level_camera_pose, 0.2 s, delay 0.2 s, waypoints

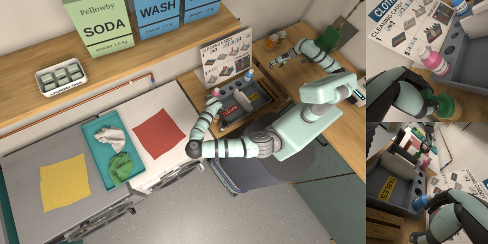R 666 1042 849, 0 100 0, -100 0 -10, 48, tips 12 9 104, 17 69 105, 4 70 106. L 224 1124 602, 0 100 0, 1 0 -100, 15, tips 13 -25 104, 18 -51 104, 3 -53 105. Base. Camera 1234, 4 92 39, 100 -4 0
R666760462500600500400500490048t500500500i500500500m500500500 L556781400500600500501500400015t500500500i500500500m500500500 B500500500

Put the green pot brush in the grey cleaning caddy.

R667760462500600500401500490049t500499501 L558768400500600500501500400001t500488497i499505499m500506498
